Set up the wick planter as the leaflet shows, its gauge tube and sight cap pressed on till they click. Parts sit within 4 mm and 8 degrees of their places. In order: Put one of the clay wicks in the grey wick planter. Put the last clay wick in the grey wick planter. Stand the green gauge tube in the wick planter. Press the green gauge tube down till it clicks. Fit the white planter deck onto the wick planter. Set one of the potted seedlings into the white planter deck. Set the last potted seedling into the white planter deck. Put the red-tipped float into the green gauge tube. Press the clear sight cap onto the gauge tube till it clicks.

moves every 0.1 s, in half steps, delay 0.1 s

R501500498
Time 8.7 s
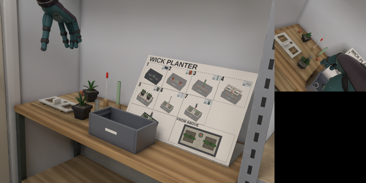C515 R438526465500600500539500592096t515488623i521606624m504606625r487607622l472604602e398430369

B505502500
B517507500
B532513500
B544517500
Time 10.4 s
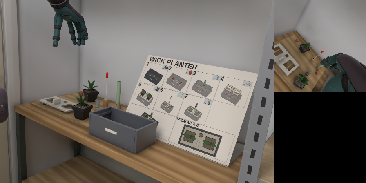C515 R439526492500600500539500592096t515488623i521606624m504606625r487607622l472604602e398430396

Ri498500500m500480498r500487501l500497502
Ri496500500m501453483r500460494l502476507
Ri495500500m502445459r502440468l506444494
Rm502463455r503451451l507440465
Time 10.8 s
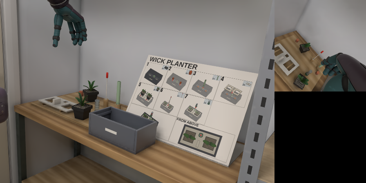C515 R439526492500600500539500592079t515488623i517606624m505557606r487562612l474573609e398430396

Ri498500500m501487469r503478455l504465454
Rl501493468
Rl500501487
Rt500502501i500498501r500500497l501501495
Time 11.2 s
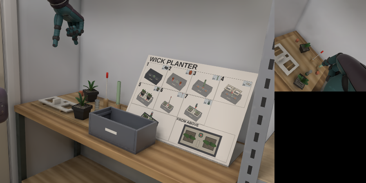C515 R439526492500600500539500592072t515488623i515605624m506544575r490540567l478539562e398430396

R499510517501498498500t500512501i500489501
R498526543500496496500i500488501
R497544573501492494500t500513501i500487500
R497556593502490492500i500488500
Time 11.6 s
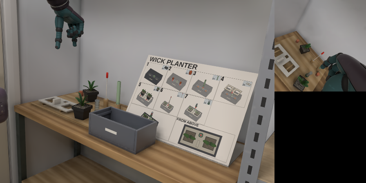C515 R438530497502600500537500593052t515501626i515592625m506544575r490540566l479539560e401431402

R495564606502488490500t500506499i500487500
R494566609502486490500t500509499i500487500
R496568610502486490500t500510500i500488500
R496566610502488490500t500510500i500495500
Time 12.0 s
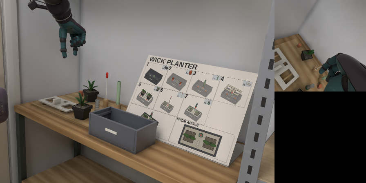C515 R438541516507600500530498595034t515511624i515575625m506544575r490540566l479539560e406435422

R496568610503488488500t500510500i500495500
R494566609503488488500t500509500
R494566609503488488500t500504499i500492499m500500499l500500499
R496566610502488490500t500500499i499499500m501500500l500500499
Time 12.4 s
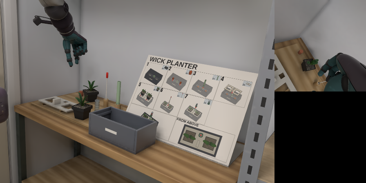C515 R437552535513599502523495597020t515522624i516570625m506544574r490540566l479539560e406445442

R496566610502488490500t500507499i500494499m500500499
R496566610502488490500t500499500i500502500m500500501l500500501
R496566610503486488500t500503500i500496499m500499500l500500501
R496566610505486489500t500499501i500503501m500500501
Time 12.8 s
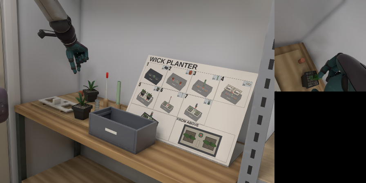C515 R436564554519598503515494599018t515523624i516567625m506543574r490540566l479539560e406458458

R497564607505488489500
R496562604504488491500
R497556593502490490500
R499546579502490492500
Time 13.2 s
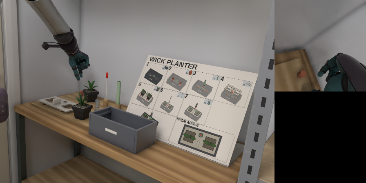C515 R436575572524597506508492599019t515523625i516570626m506544575r490540566l479539560e406475471

R500530553503494495500i499500500
hold
hold
R501498498
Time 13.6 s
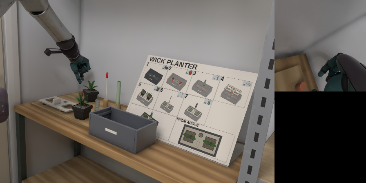C515 R435579579526596507505492600019t515523625i515570626m506544575r490540566l479539560e407483474

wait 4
R503496497
hold
hold
R502496496
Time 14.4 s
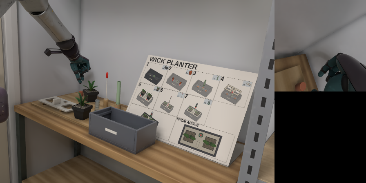C515 R436579579526596507505491600019t515523625i515570626m506544575r490540566l479539560e407483474

hold
hold
hold
R500520496
R500542496
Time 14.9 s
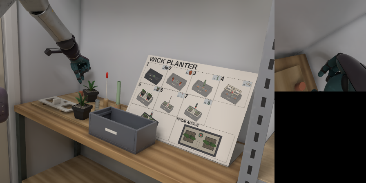C515 R436578579526596507505491600019t515523625i515570626m506544575r490540566l479539560e407483474

R500564496
R501568498
R500562496
R500550496
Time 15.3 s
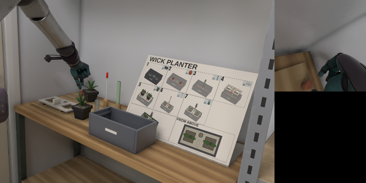C515 R436589579526596507505491600019t515523625i515570626m506544575r490540566l479539560e406490477

R500530496
hold
hold
hold
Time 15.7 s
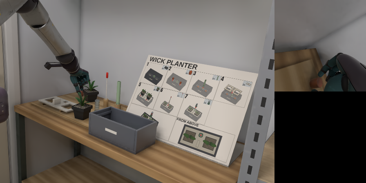C515 R435594578526596507505491600019t515523625i515570626m506544575r490540566l479539560e406492478

Rt500506500i500493500
hold
Rt500506500i501493500
Rt500505500i501493500
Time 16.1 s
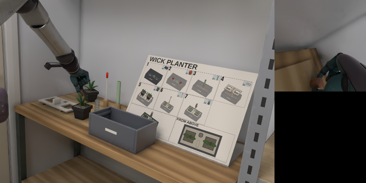C515 R436594578526596507505491600010t515529625i515564626m506544575r490540566l479539560e406492478

Rt500501499i500497499
Rt500506498i501492497m500500499l500500499
Rt501512496i502488495m500500497r500500497l500500497
Rt501516495i502486495l501500497
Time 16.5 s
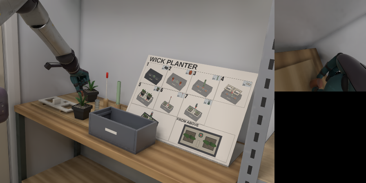C515 R436594578526596507505491600009t515529624i516561625m506544574r490540565l479539559e406492478

R501494498i502487496m500500497r500500497
R501474498t501515496m500500497r500500497l501501497
R501450498m500500497r500500497
R502418496t501514496m500500497r500500497l500500498
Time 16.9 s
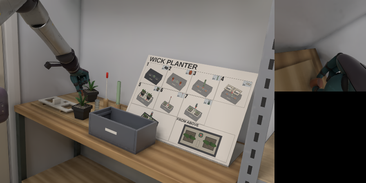C515 R436591578526596507505491600008t515530624i516562625m506544570r491540561l479540555e406490478

R502394496m500500497r500500497l500500498
R502378496
R501368498i502486495m500500497r499501498l500501498
R502364496
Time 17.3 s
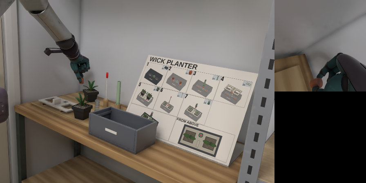C515 R436573578526596507505491599008t515530624i515562625m506544566r490540558l479540553e407479473

R505366489m500500497l500501498
R519386464500508500500r500501499
R537414433500516500500
R554454406500524500500
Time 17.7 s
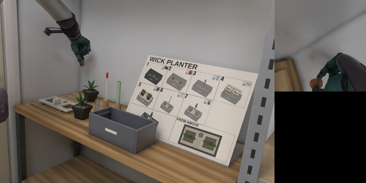C515 R438553574527596507508491599008t515530624i515561625m507544564r490541557l478541551e407466465

R563484391500528500500m500501499r500502499
R567506383498532499500
R567514383498532499500
R568516381500532500500
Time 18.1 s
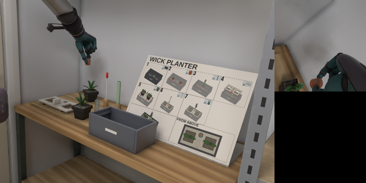C515 R449552556527596502525491596008t515530624i515561625m507545563r490543556l478541551e402457458

R568516381500532500500
R568514380500532500500
R568514380498532499500
R568514381498532499500
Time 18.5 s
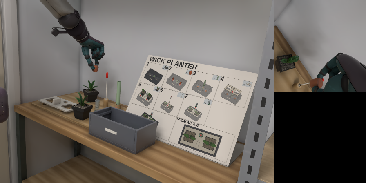C515 R460555536527596497542491590008t515530624i515561625m507545563r490543556l478541551e397453453

R568516381499532502500
R569516382500532500500
R570516380500532500500
R568516380498532499500
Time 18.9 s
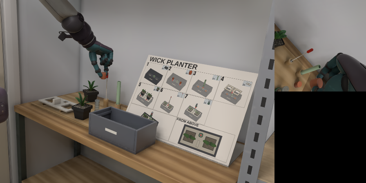C515 R471558516526596492558491581008t515530624i515561625m507545563r490543556l478541551e396451451

R568516381500532500500
R568516381500532500500
R568516381500532500500
R568514381500532500500
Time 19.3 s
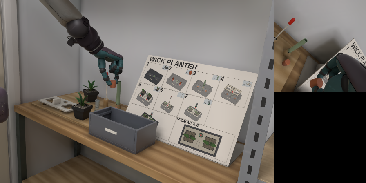C515 R482560496524596488572491569008t515530624i515561625m507545563r490543556l478541551e397451451

R568514381498532499500
R568516380498532499500
R568518381498532499500
R566522385500532500500
